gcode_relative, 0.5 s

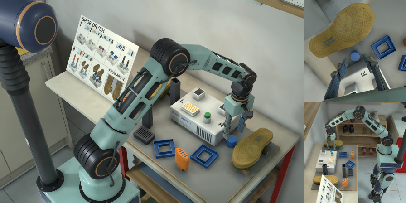R 589 -123 95, 0 1 -100, -97 26 0, 60. Base. Camera -342 -641 1187, 51 54 -67, 71 -71 -3

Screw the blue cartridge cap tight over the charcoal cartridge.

G91 G1 X0.3 Y0.3 Z-13.5
